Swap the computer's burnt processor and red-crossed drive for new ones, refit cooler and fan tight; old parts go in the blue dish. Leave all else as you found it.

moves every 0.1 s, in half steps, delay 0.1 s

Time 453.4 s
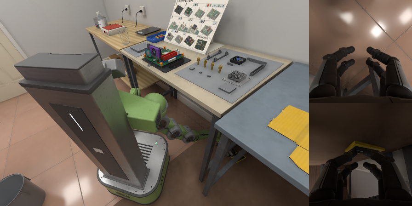C542 R630792389564561454558500582013t519486646i518514646m482514646r482486647e529714393 L436739479500600500404500530028t518522646i518478647m482477647r482522646e398702417

hold
R500500500
R500504500
R500506500
R500506500
R497510499e513488505
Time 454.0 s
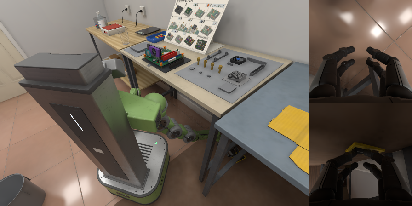C542 R630793389565561454558500582013t518485646i518514646m482514646r482486647e530713393 L436739479500600500404500530028t518522646i518478647m482477647r482522646e398702417

R497498499e497502499
Re489508496
hold
Ri500501501
hold
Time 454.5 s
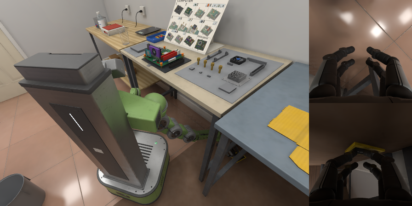C542 R630792389564561454558500582012t518486646i518514646m482514646r482486647e530713393 L436739479500600500404500530028t518522646i518478647m482477647r482522646e398701417

hold
R496500502i500502501
R490500511501500502500
R483500519
R478502524501500502500
R477502526501500502500
R477502526502498504500
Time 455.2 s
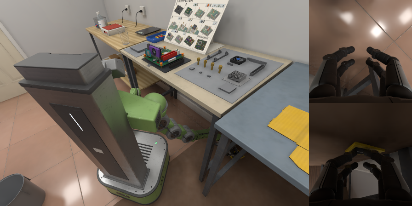C542 R628792393564562455558500582013t518486646i518514647m482514646r482486647e527714394 L436739479500600500404500530028t518522646i518478647m482477647r482522646e398701417

R476504524
R476504524502500504500
R476502524
R474502525503500507500
R471502527507500510500
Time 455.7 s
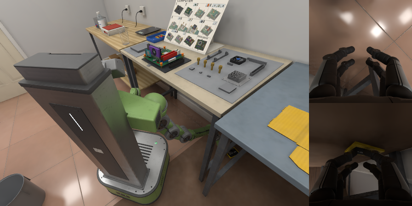C542 R622792400563564456557500582013t518486646i518514647m482514646r482486647e523716395 L436739479500600500404500530028t518522646i518478647m482477647r482522646e398701417

R469502528508500512500
R470502530509500514500i500502500
R470500530509500514500
R469500528509500514500
R469498528509500514500
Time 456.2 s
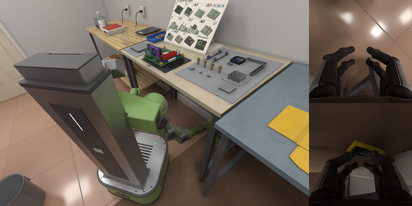C542 R615793407556573461557500582013t518486646i518514646m482514646r482486647e518718395 L436739479500600500404500530028t518522646i518478647m482477647r482522646e398701417

R472496529509500514500
R472496531508500512500i500501501
R474496530510500511500i500499500
R475494527510500511500
R477494522507502510500
